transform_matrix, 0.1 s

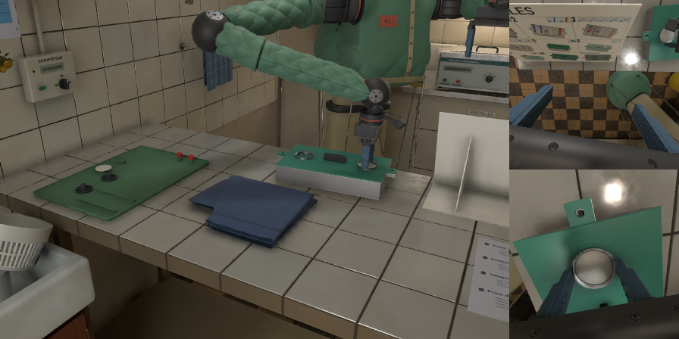R 555 -270 78, 0 0 -100, 81 -59 0, 59. L 657 4 397, 0 0 -100, -81 -59 0, 110. Base. Camera 1707 -849 589, -90 18 -40, 20 98 0
right matrix: 0.593 0.806 -0.001 0.555 0.806 -0.593 -0.002 -0.270 -0.002 0.000 -1.000 0.078; gripper: 0.059
left matrix: 0.592 -0.806 -0.001 0.657 -0.806 -0.592 0.002 0.004 -0.002 0.000 -1.000 0.397; gripper: 0.110
base: 0.000 0.000 0.000

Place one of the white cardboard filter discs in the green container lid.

right matrix: 0.592 0.806 0.000 0.555 0.806 -0.592 -0.003 -0.269 -0.003 0.002 -1.000 0.080; gripper: 0.065
